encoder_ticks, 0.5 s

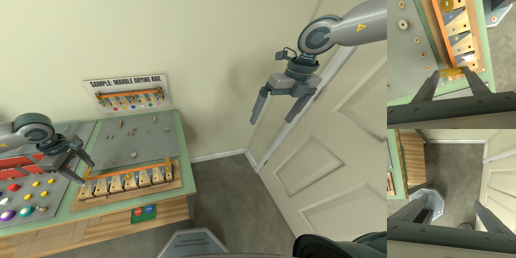R joints -26 135 29 122 -57 66 -134, 474 -321 278, 0 0 -100, 0 -100 0, 128. L joints 94 80 -103 129 -95 84 139, 418 432 79, -2 2 -100, -100 1 2, 70. Torso joints 727. Base. Camera 134 -5 598, 70 -5 -72, -7 -100 0
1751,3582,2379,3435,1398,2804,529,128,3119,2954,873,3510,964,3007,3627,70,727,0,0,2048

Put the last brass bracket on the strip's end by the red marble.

1750,3583,2379,3435,1398,2803,529,128,3104,2990,873,3515,973,2994,3692,60,727,0,0,2048
